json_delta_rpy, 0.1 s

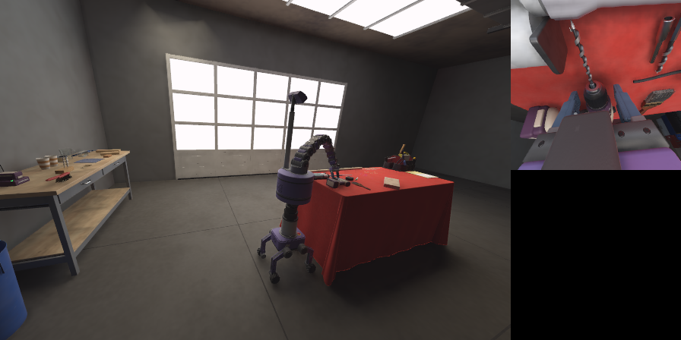R 593 83 41, 1 -46 -89, 100 3 0, 64. Base. Camera -897 -1332 624, 33 90 -28, 94 -33 5

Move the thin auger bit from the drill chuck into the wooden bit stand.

{"arm": {"position": {"x": 0.3, "y": -1.9, "z": -3.9}}}
